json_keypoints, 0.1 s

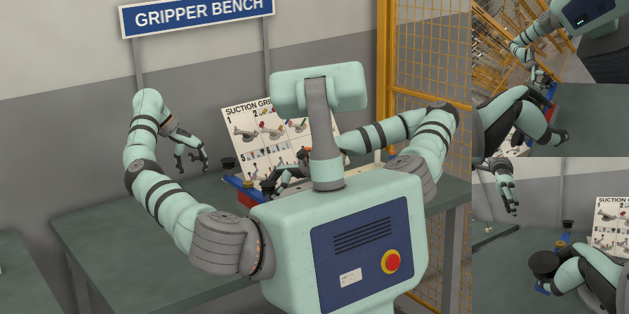R 460 -107 152, -1 71 -71, 100 0 -1, 12, tips 13 25 104, 18 51 104, 3 49 105. L 570 58 233, 0 0 -100, 51 86 0, 31, tips 13 -9 104, 13 -70 105, 6 -37 62. Base. Camera -849 682 845, 83 -44 -36, -49 -87 -7
{"right": {"points": [461.0, -191.6, 236.6, 444.3, -106.8, 151.8, 476.3, -106.7, 151.6], "thumb": [13.5, 25.2, 103.7], "index": [17.9, 50.6, 104.3], "middle": [3.2, 49.1, 104.5]}, "left": {"points": [570.7, 57.5, 353.4, 583.2, 79.7, 233.3, 557.0, 35.7, 233.4], "thumb": [13.0, -9.3, 104.1], "index": [12.7, -69.6, 105.3], "middle": [5.7, -36.7, 61.7]}, "base": [0.0, 0.0, 0.000]}

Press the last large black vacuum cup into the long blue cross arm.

{"right": {"points": [461.1, -191.3, 240.9, 450.5, -106.6, 156.0, 470.5, -106.6, 155.9], "thumb": [14.6, 43.3, 97.6], "index": [17.4, 39.9, 100.4], "middle": [3.3, 42.2, 101.8]}, "left": {"points": [571.1, 57.5, 353.8, 583.7, 79.7, 233.7, 557.5, 35.6, 233.8], "thumb": [13.5, -9.1, 104.1], "index": [12.8, -70.0, 105.5], "middle": [5.7, -36.7, 61.8]}}
